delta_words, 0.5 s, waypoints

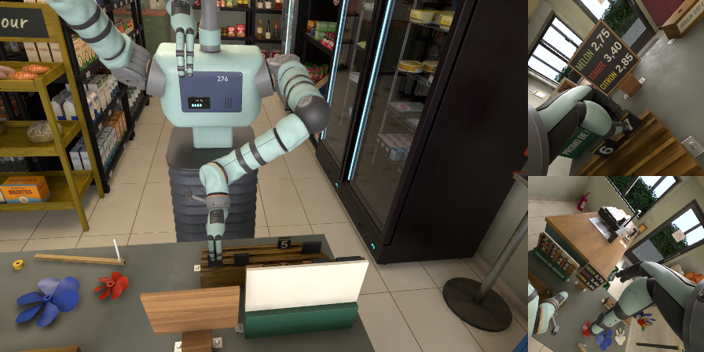R -141 161 657, 0 100 0, 14 0 -99, 81, tips 13 -10 103, 18 89 104, 3 90 105. L -90 603 580, 3 98 -20, -15 20 97, 8, tips 13 -28 104, 18 -48 105, 3 -48 106. Base. Camera 701, 3 53 85, 100 -5 0

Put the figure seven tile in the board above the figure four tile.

R right 0 tipaway 0 L right 52 up 82 near 24 tipaway 1 close 8t501489497i499506498m500504498 B500500500
